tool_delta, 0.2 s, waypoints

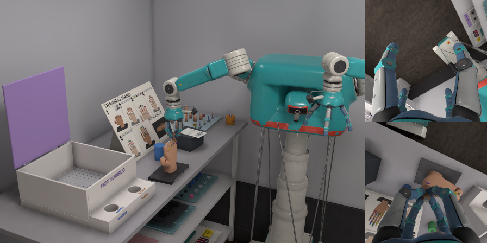R -35 758 1812, 2 100 0, -76 1 -65, 10, tips 0 -11 123, 12 0 123, 0 12 123, -12 0 123. L 494 572 1452, 0 100 0, -93 0 36, 126, tips 0 73 123, 73 0 123, 0 -73 123, -73 0 123. Base. Camera 921, 0 36 93, 100 0 0

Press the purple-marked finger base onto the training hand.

R500499505500500500490t500516490i477500485m500476484r523500484 L500500500500500500500 B500500500
